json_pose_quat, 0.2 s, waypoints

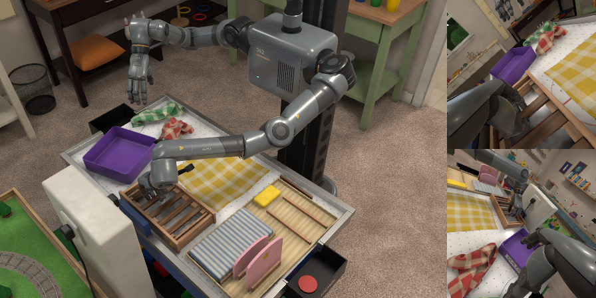R 451 -338 194, -1 1 -100, 83 56 0, 96, tips 17 -13 122, 29 106 123, 6 107 125, -18 107 121. L 672 -34 46, 0 0 -100, 7 100 0, 16, tips 17 -31 123, 25 -64 125, 6 -64 124, -14 -61 121. Base. Camera 1115 751 1070, -50 -52 -69, -70 72 -4
{"right": {"position": [0.451, -0.338, 0.194], "rotation": [0.006, -0.470, -0.882, -0.003], "gripper": 0.096, "thumb": [0.017, -0.013, 0.122], "index": [0.029, 0.106, 0.123], "middle": [0.006, 0.107, 0.125], "ring": [-0.018, 0.107, 0.121]}, "left": {"position": [0.672, -0.034, 0.046], "rotation": [0.001, 0.036, 0.999, 0.002], "gripper": 0.016, "thumb": [0.017, -0.031, 0.123], "index": [0.025, -0.064, 0.125], "middle": [0.006, -0.064, 0.124], "ring": [-0.014, -0.061, 0.121]}, "base": [0.000, 0.000, 0.000]}

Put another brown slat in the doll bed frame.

{"right": {"position": [0.451, -0.338, 0.195], "index": [0.029, 0.106, 0.124]}, "left": {"position": [0.672, -0.034, 0.041], "rotation": [0.000, 0.036, 0.999, 0.002], "gripper": 0.001, "thumb": [0.018, -0.042, 0.120], "index": [0.024, -0.057, 0.123], "middle": [0.006, -0.062, 0.124]}}
